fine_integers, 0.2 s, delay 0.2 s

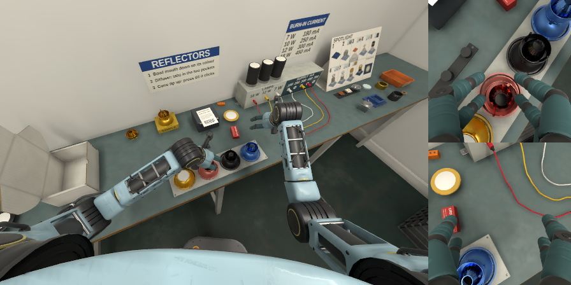R 616 -199 921, 53 -1 -85, -2 -100 0, 112, tips 19 -66 131, 19 66 131, -19 66 131, -19 -66 131. L 445 48 884, 43 -22 -88, -45 -89 0, 39, tips 19 27 131, 19 -28 131, -19 -28 131, -19 31 133. Base. Camera 126 6 1455, 58 4 -82, 7 -100 0
61626,-19866,92052,30106,-336,8679,11170,1857,-6582,13083,1857,6593,13094,-1857,6588,13102,-1857,-6555,13123,44519,4822,88424,28513,-6843,7306,3865,1858,2723,13138,1857,-2762,13112,-1857,-2832,13099,-1857,3080,13312,0,0,0

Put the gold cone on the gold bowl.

61577,-19931,92068,30100,-335,8683,11170,1857,-6582,13059,1857,6583,13102,-1857,6582,13140,-1857,-6639,13156,44442,4711,89225,28552,-6881,7432,3918,1858,2746,13142,1857,-2800,13118,-1857,-2792,13138,-1857,2824,13133,-5,-7,-2
